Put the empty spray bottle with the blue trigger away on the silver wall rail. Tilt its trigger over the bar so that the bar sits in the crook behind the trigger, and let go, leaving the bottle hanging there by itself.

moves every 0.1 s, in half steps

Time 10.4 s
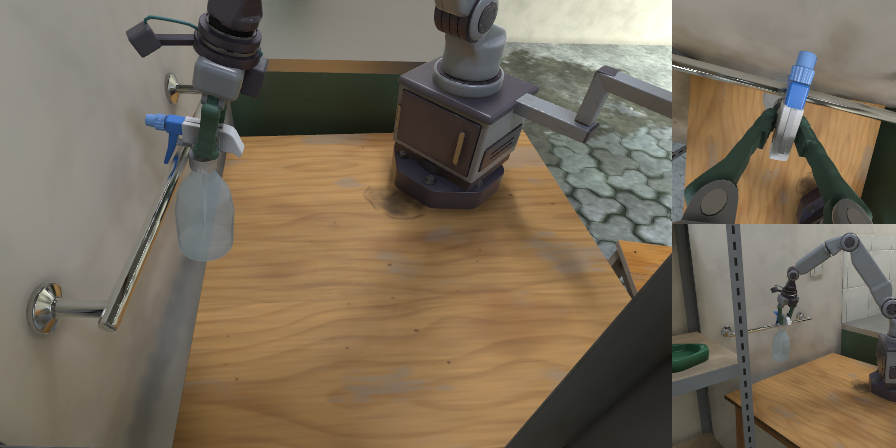C545 R459582370467594502504499600019

R494518499
R496510500
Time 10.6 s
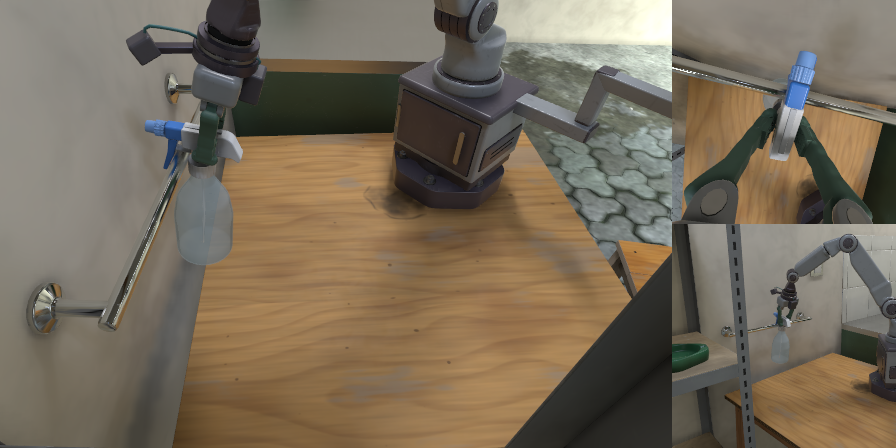C545 R459584370467594502504499600019

hold
R500500500
hold
R500500500500500500540
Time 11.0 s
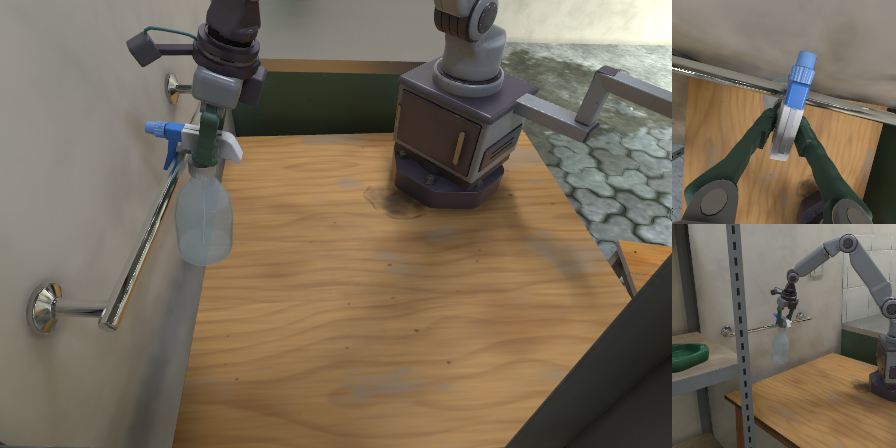C545 R459584370466594502503499600019

R500500500500500500540
R500500500500500500540
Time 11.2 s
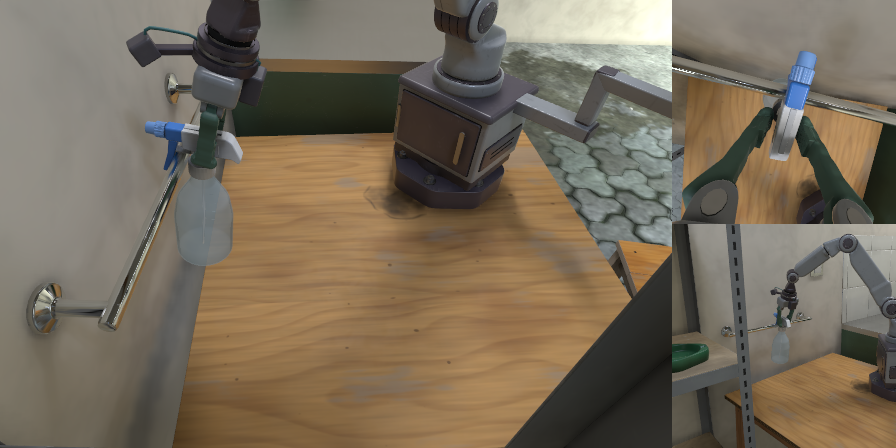C545 R459584370467594502503499600036

R500500500500500500540
R500500500500500500540
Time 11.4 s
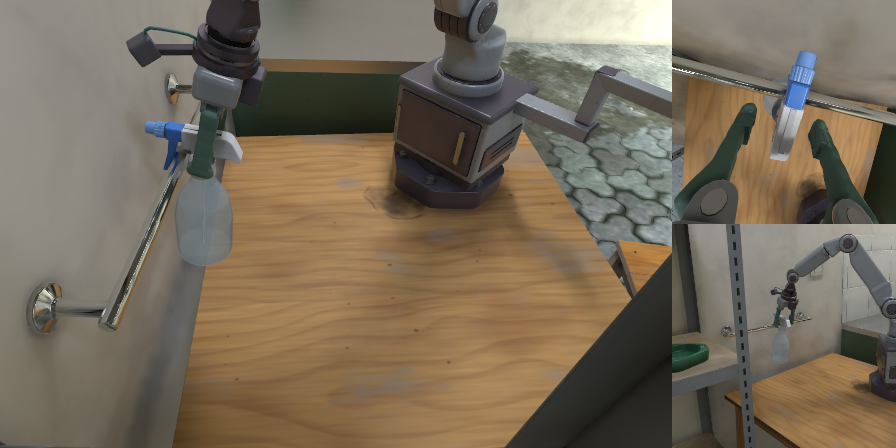C545 R459584370466594502503499600066

R500500500500500500525
hold
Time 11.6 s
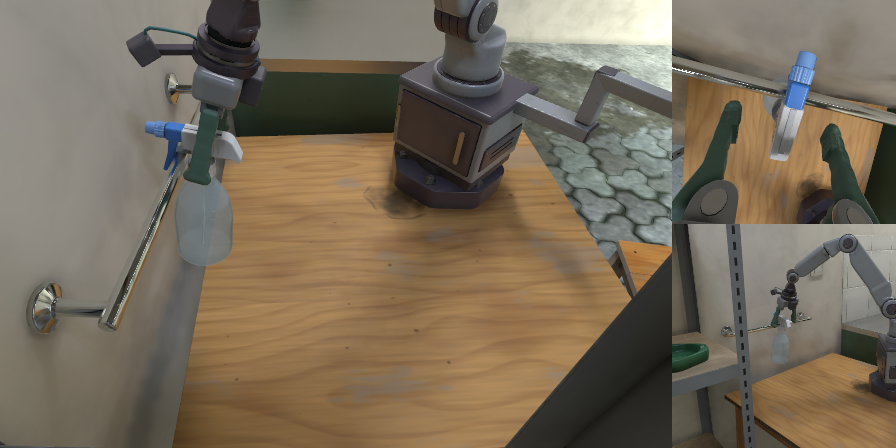C545 R459584370466594502503499600100

hold
R502496501
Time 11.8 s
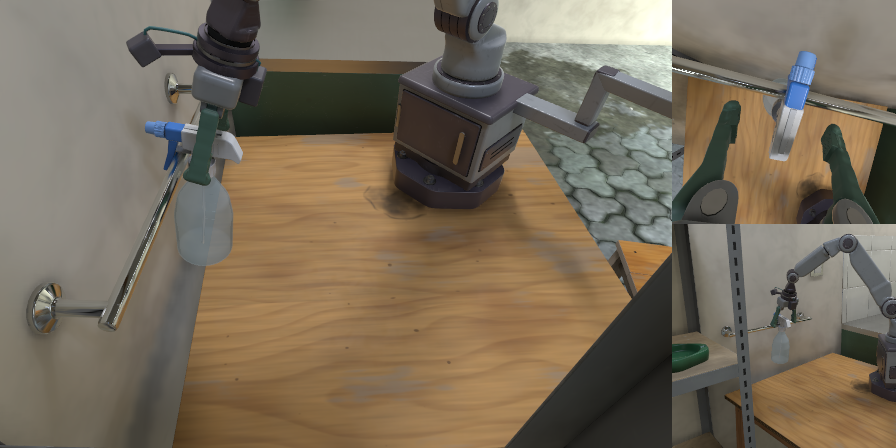C545 R459584370467594502503499600100

R509480500
R521462499
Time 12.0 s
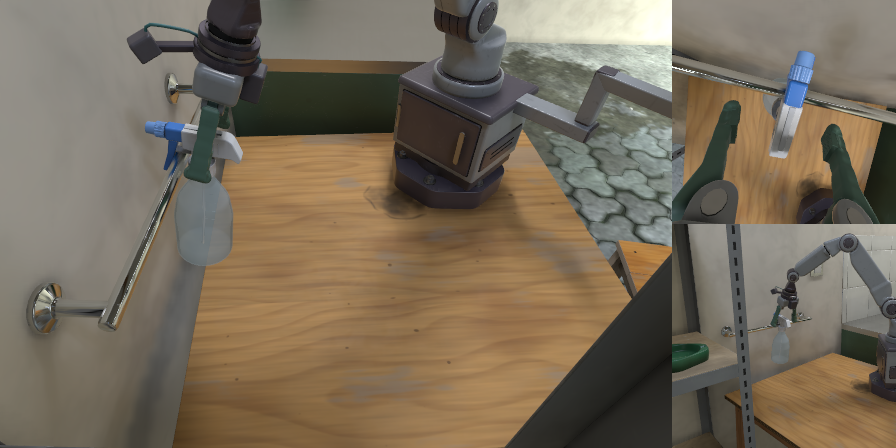C545 R459583370466594502503499600100

R537450499
R552444500
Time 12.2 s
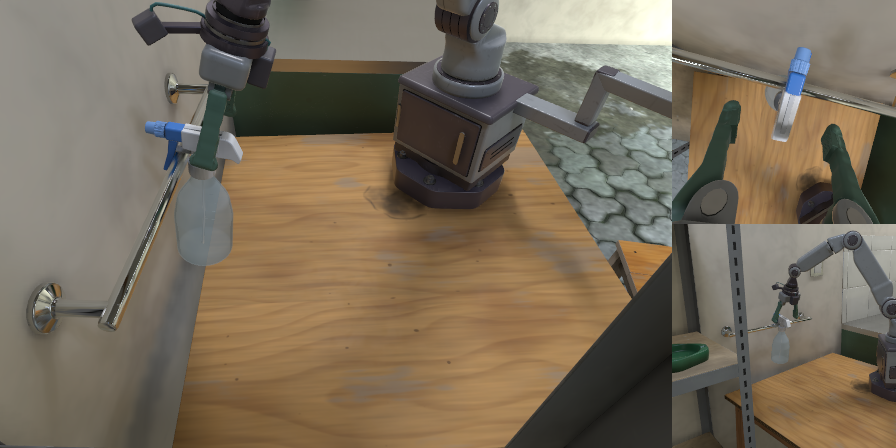C545 R463577369466594502503499600100

R563446501
R567454501
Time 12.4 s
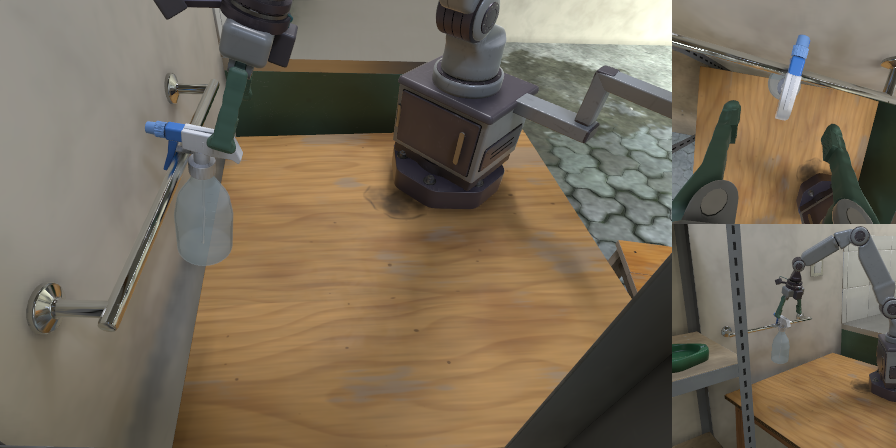C545 R468572369466594502503499600100

R559466499
R547478500
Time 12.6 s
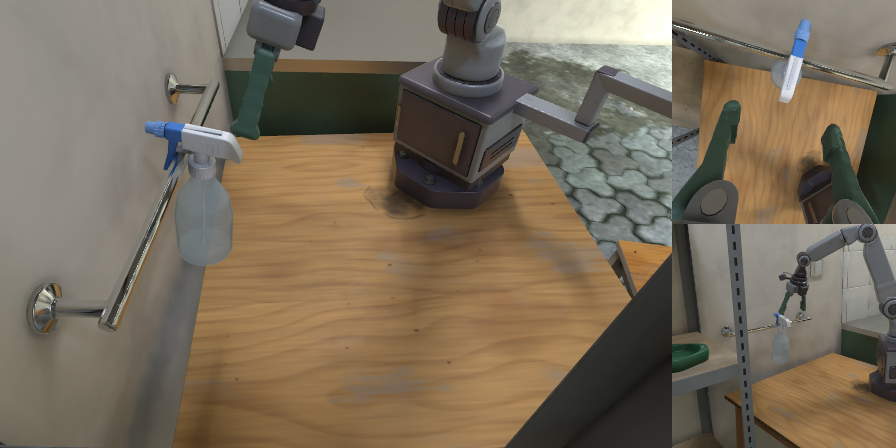C545 R475568369466594502503499600100

R527488500
hold
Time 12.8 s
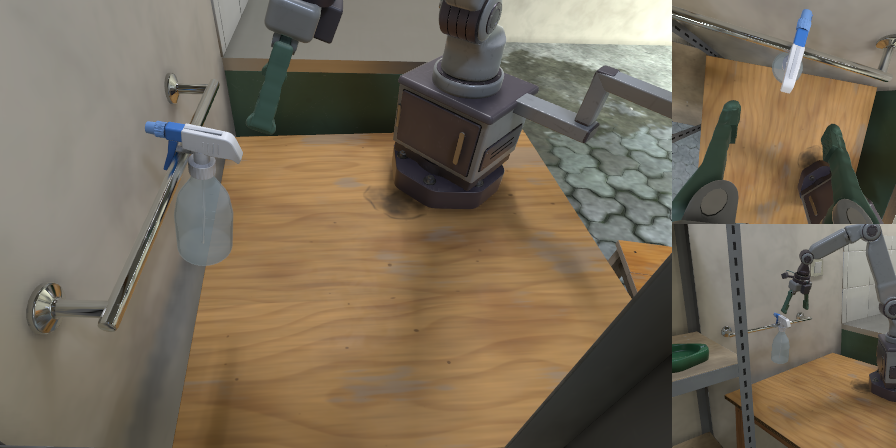C545 R480566369466594502503499600100

hold
hold
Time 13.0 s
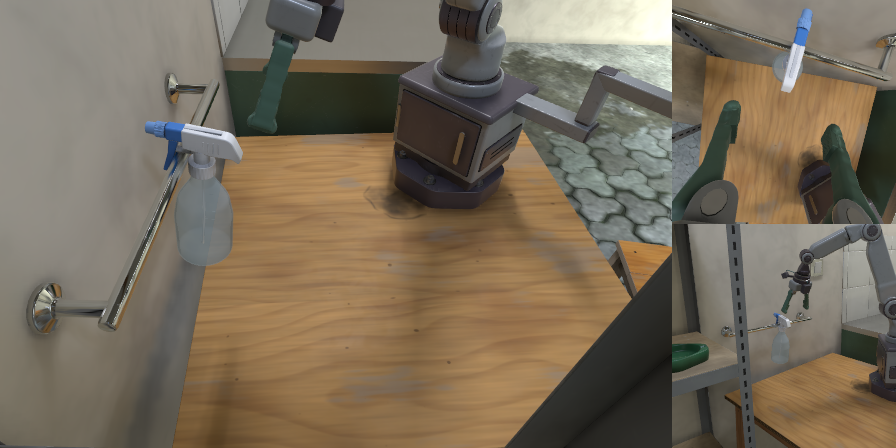C545 R480565369466594502503499600100

hold
hold
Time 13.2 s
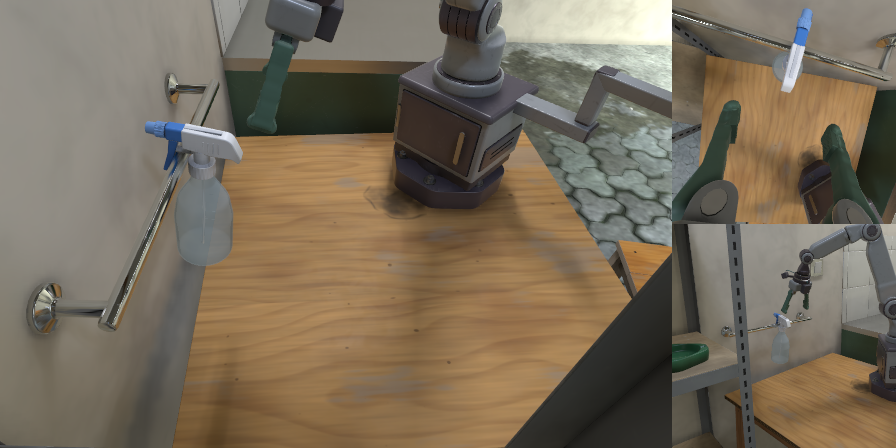C545 R480566369466594502503499600100

hold
hold
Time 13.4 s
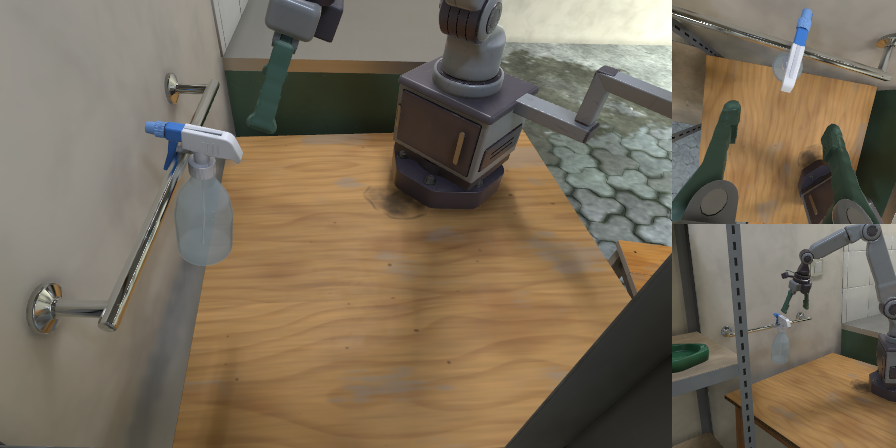C545 R480566369466594502504499600100

hold
hold
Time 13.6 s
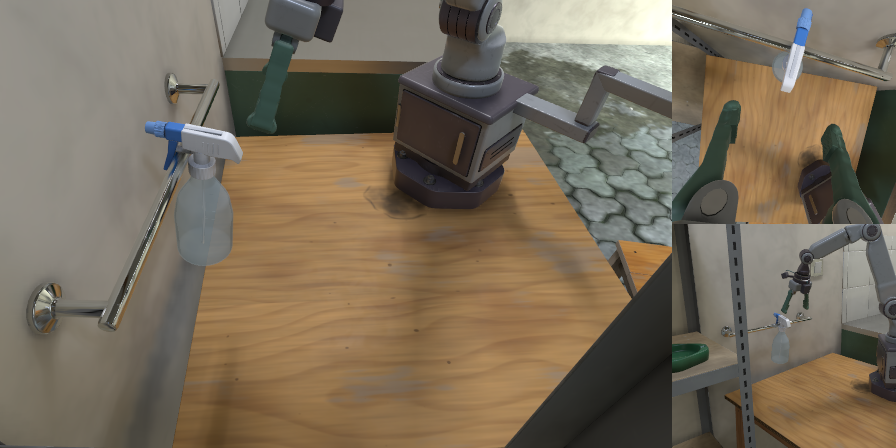C545 R480566369466594502504499600100

done
